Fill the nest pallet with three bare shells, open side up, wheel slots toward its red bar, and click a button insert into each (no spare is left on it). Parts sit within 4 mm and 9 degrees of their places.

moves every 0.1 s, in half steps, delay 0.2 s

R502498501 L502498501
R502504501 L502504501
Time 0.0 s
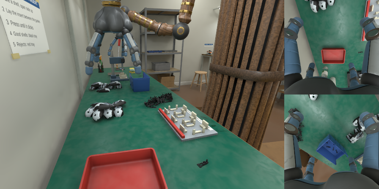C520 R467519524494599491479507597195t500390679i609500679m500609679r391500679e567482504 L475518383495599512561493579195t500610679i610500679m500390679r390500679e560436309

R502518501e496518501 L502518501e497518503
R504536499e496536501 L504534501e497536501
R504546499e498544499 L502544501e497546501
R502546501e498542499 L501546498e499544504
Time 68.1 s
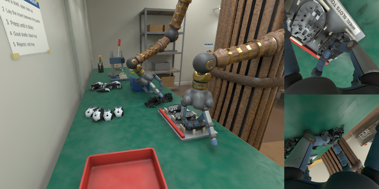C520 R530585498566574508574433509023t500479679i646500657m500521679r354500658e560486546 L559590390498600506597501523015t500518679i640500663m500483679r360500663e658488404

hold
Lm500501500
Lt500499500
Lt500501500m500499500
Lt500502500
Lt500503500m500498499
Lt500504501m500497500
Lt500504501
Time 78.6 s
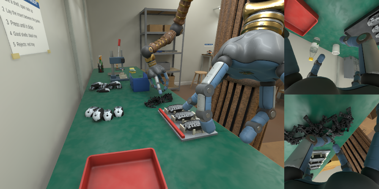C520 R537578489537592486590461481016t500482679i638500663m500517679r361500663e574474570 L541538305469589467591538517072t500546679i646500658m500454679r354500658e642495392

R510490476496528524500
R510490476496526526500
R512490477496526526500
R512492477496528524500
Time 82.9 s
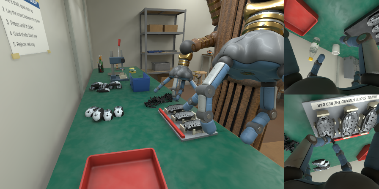C520 R548573434479594475443467425016t500482679i638500663m500517679r361500663e641482516 L541539305469589468591538517072t500546679i646500658m500454679r354500658e642495392

R499500502e482506523
Re480506523
Re480506523
R501500498501502498500
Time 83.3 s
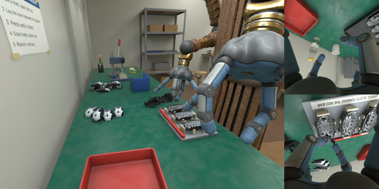C520 R548573434479594475443467425016t500482679i638500663m500517679r361500663e639483519 L541538305469589468591538517072t500546679i646500658m500454679r354500658e642495392

R503500492501508496500
R505502485504516495500
R505504478507522492500
R505504472508526490500e478518465
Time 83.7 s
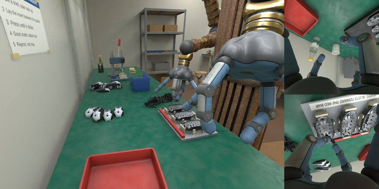C520 R548574433480595476439469427016t500482679i638500663m500517679r361500663e636484521 L541538305469589467591538517072t500546679i646500658m500454679r354500658e642495392

R506504470508530490500e462522475
R506504468508532488500e458522473
R506504468508532488500e462520462
R506506468508532488500
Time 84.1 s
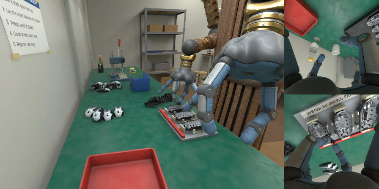C520 R550575427483597486423478440016t500482679i638500663m500517679r361500663e631488514 L541539305469589468591538517072t500546679i646500658m500454679r354500658e642495392

R506506468506532487500e458520463
R506504470506532487500e444522473
R506504470508530488500e441520474
R505508472508528488500e449516470
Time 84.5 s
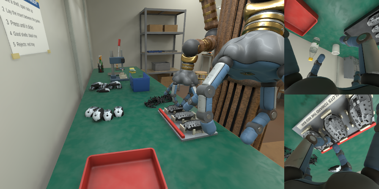C520 R551576420489599496409488461016t500482679i638500663m500517679r361500663e623492506 L541539305469589468591538517072t500546679i646500658m500454679r354500658e642495392

R506512477506524489500e456512473
R505518485503518492500
R503524492501510496500
R503520497501504498500
